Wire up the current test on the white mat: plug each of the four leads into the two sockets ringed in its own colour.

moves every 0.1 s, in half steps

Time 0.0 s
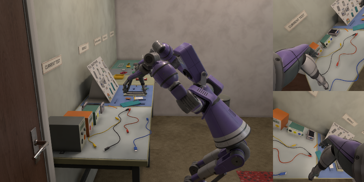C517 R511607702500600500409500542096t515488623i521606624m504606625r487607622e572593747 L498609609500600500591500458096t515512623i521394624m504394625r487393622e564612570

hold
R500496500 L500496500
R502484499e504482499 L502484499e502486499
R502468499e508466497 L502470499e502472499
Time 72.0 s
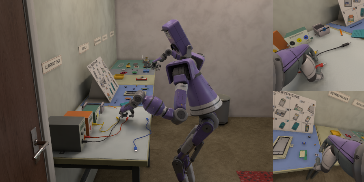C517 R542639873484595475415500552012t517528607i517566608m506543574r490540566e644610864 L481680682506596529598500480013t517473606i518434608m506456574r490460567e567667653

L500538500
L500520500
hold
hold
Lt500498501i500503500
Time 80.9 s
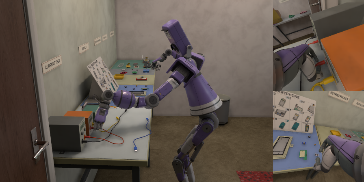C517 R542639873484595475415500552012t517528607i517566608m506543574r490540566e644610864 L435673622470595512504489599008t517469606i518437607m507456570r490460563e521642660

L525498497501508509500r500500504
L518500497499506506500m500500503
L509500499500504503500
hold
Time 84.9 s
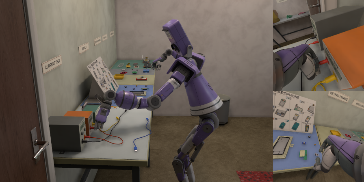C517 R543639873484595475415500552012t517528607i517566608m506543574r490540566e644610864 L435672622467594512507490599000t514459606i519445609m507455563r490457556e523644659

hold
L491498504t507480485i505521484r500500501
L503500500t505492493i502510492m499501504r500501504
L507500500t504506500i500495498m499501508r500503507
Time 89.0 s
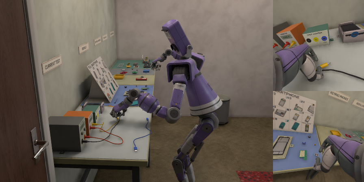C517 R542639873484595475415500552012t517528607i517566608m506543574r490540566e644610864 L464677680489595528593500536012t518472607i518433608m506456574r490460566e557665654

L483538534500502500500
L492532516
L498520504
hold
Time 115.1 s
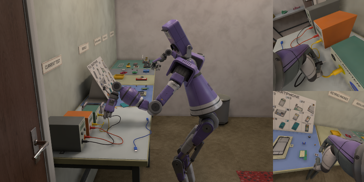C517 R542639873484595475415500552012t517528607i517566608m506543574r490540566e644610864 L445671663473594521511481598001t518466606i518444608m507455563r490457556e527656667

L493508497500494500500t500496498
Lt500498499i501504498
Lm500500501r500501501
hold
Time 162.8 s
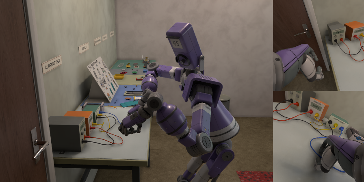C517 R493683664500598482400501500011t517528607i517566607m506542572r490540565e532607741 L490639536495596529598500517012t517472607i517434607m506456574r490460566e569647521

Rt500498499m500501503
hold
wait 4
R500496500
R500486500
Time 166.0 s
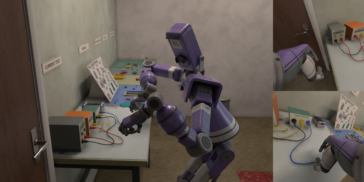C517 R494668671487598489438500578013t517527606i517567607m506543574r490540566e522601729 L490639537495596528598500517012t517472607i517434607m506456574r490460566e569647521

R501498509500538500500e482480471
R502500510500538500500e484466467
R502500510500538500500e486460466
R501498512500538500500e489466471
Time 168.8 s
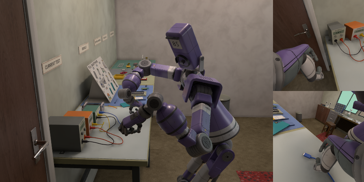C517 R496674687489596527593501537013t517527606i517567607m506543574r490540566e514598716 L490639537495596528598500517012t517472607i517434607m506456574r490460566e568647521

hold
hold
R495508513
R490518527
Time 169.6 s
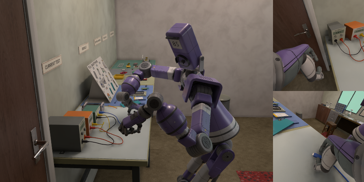C517 R493682696489596527593500537013t517527606i517567607m506543574r490540566e515603719 L490639537495596528598500517012t517472607i517434607m506456574r490460566e568647521

R500518503
R500506500
hold
Rt500502501i500498501
Rt500504501i500496501
hold
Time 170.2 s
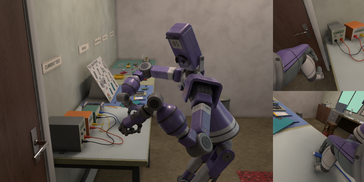C517 R492683696489596527593501537011t518528607i517566608m506543574r490540566e515604719 L490639536495596529598500517012t517472607i517434607m506456574r490460566e569647521

Rt500504500i501495500
Ri501495500
Ri501495500
Rt500503500i501495500
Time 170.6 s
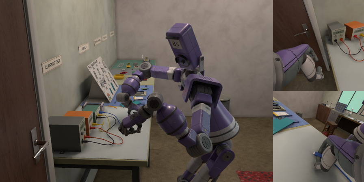C517 R492683696489596527593501537006t518531607i518560608m506543574r490540566e515604719 L490639536495596529598500517012t517472607i517434607m506456574r490460566e569647521

Ri500495500
Rt500504500i500495500
Rt500501499i500498499
Rt500504498i501496497m500500498r500500498
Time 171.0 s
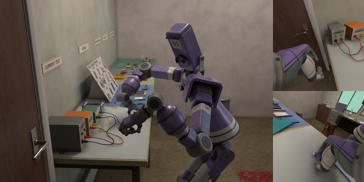C517 R492683696489596527593500537003t518532607i518558609m506543574r490540566e515604719 L490639536495596529598500517012t517472607i517434607m506456574r490460566e569647521

Rt500507496i501493495m500500497r500500497
Ri501493496m500500497r500500497
Rt500507497i501492496m500500497r500500497
Rm500500497r500500497
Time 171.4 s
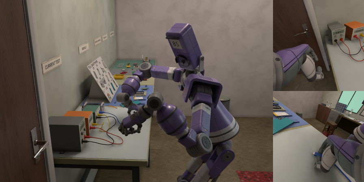C517 R492684696489596527593500537002t518533606i518558608m507543571r490540562e515604719 L490639536495596529598500517012t517472607i517434607m506456574r490460566e568647521

Rm500500497r500500497
hold
Rm500500497r500501497
R500490500
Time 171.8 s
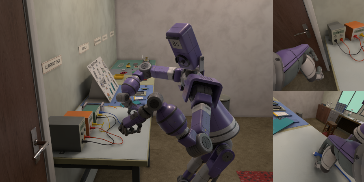C517 R492683696489596527593500537002t518533606i518558608m507543567r490541558e515604719 L490639536495596528598500517012t517472607i517434607m506456574r490460566e568647521

R498474501500498500500m500500497r500501498
R487456506500490500500t500506497m500501497r500501498
R476450512500480500500t500503498i501495497
R467448519500470500500t500502499i501495498m500501499r500501500
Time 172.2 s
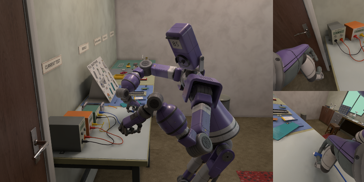C517 R489675698486596526589500546003t518534606i518558608m507544563r490542556e516599720 L490639536495596529598500517012t517472607i517434607m506456574r490460566e568647521

R458450524500464500500m500500501e507464503
R454454528500462500500r500500501e508462501
R452460529500462500500e508474504
R450470530501462502500e507484507
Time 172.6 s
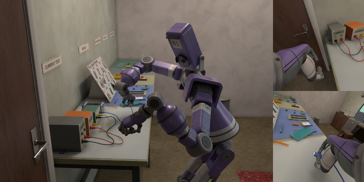C517 R480666703480596521575501566003t518533606i518558608m507544564r490542557e518592721 L490639536495596528598500517012t517472607i517434607m506456574r490460566e569646521

R447482532501462502500t500503498m500500501r500500501e507486507
R443488533501462502500
R439496535500460500500t500504498i501494497m500501500
R441508534500462500500m500501499r500500499
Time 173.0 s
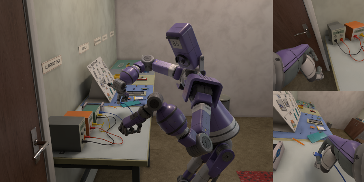C517 R468663710475596515553500585003t518533606i518558608m507544565r490542558e519590723 L490639536495596528598500517012t517472607i517434607m506456574r490460566e569647521

R441514534500462500500t500505497i501493496m500501498
R441522534501460502500t500506497i501492496r500501498
R447528532501462502500t501507497i502491495
R450532530500464500500e505532518
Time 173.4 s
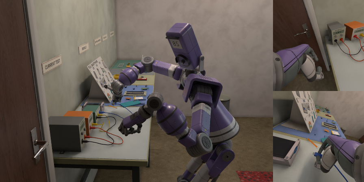C517 R454668717472596507525500597003t518533606i518558608m507545563r490543556e520593724 L490639536495596529598500517012t517472607i517434607m506456574r490460566e569647521

R457530526498470501500
R468526520500476503500
R479518512500484503500
R489510505500492500500t500506497i501493496
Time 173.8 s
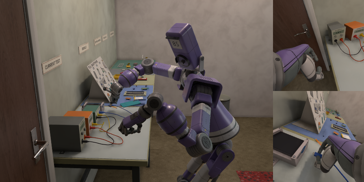C517 R448672721471596503510500600003t518533606i519557608m507545563r490543556e520598727 L490639537495596528598500517012t517472607i517434607m506456574r490460566e568647521

Rt500503498i501495497
Rr500499501
Rm500499501
R500500500t499502499r500499502
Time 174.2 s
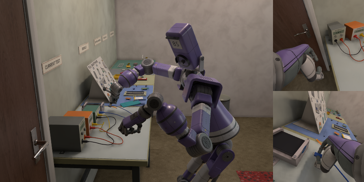C517 R448673721471596502509500600003t518533606i519557608m507545564r490543557e520598727 L490639536495596528598500517012t517472607i517434607m506456574r490460566e569647521

R488500501502502499500m500499502
R477500502503504498500
R470502502504504495500
R470500502504504495500
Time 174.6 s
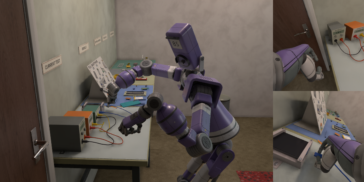C517 R444673721473596505511498599002t517533606i519557608m507544565r490542558e517599722 L490639536495596528598500517012t517472607i517434607m506456574r490460566e569647521

R474500501
R481500501
R487500502500500500500
R491500501
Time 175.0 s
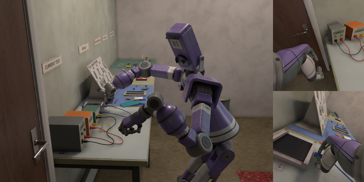C517 R440673722474597506512497599002t517533606i519557608m507544565r490542558e515601718 L490639536495596528598500517012t517472607i517434607m506456574r490460566e569647521

R493500500
Rt501503498i500495497
Rt502503498i500494497m500500499r500500499
Rt502504498i501493496
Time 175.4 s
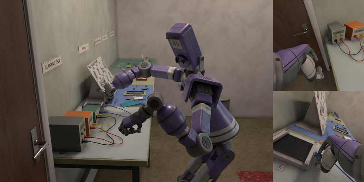C517 R439673722475597506512497599002t517534606i518558608m507544565r490542558e514602717 L490639536495596528598500517012t517472607i517434607m506456574r490460566e569647521

Rt502505498m500501498r500501499
Rt502506497i502492495r500501499
Rt502507497i502491495
Ri501491495
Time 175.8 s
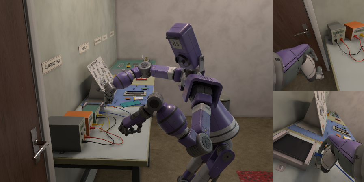C517 R439673722474597506512497599003t517534606i519558608m507545563r490543556e514602717 L490639536495596529598500517012t517472607i517434607m506456574r490460566e569647521

hold
hold
hold
hold
R493500500
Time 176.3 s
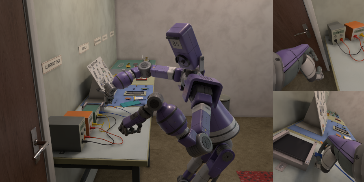C517 R439673722474597506512497599003t517534606i518558608m507545563r490543556e514602717 L490639536495596529598500517012t517472607i517434607m506456574r490460566e569647521

R490500500t503513493i503486491m500500501
R486500498t504520488i505480485r500499501
R484502499t504523486i505478483
Rt505523486i506477483m500500499r499500500
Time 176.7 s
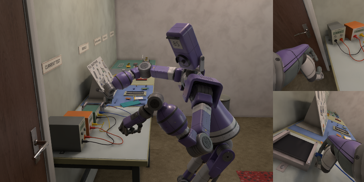C517 R438673722475597506512497599002t515534606i518558608m507545564r490542557e514603716 L491639536495596529598500517012t517472607i517434607m506456574r490460566e569647521

R487500499r500501499
hold
hold
R489498498
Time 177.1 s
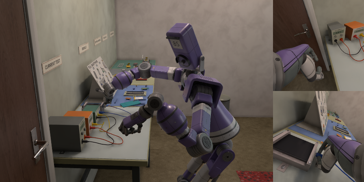C517 R438673722475597506512497599002t515534606i518558609m507545563r490543556e514603716 L491639536495596529598500517012t517472607i517434607m506456574r490460566e569647521

R484498499
hold
hold
hold
R494500499t504512494i503487492
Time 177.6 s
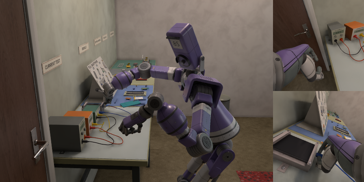C517 R437673722475597506512497599002t514534606i518558609m507545563r490543556e513603715 L491639537495596528598500517012t517472607i517434607m506456574r490460566e568647521

R500500500t500499500i500499500
R502500499i500501500
Rt500498500i500502500
R500500500t500497500i500502499
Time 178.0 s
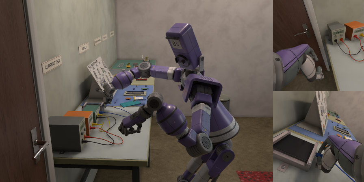C517 R437673722474596506512497599004t514533606i518560609m507545563r490543556e514602716 L490639536495596528598500517012t517472607i517434607m506456574r490460566e569647521

Rt500497501i500502500
Rt501497500i499506499m500499504r500498504
R503500500t502499500i499504499m500499506r500499505
R509500499500500503500t503500500i500502499m500500506r500499505
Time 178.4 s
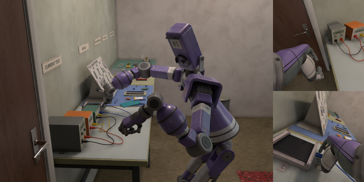C517 R438673722474597506512497599010t515530606i517565608m507544566r490542559e514602716 L490639536495596529598500517012t517472607i517434607m506456574r490460566e569647521

R516500498499498506500m500500506r500499505
R523500498499496508500m500499505r500499504
R529500499497496510500r500499504
R528500498497496510500m500500502
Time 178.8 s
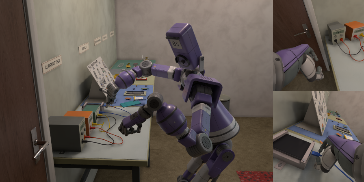C517 R441673721470595505510498599009t517530606i518565608m507543573r490541564e518600723 L490639536495596529598500517012t517472607i517434607m506456574r490460566e569647521

R520500498497498507500
R510500498498500504500
hold
hold
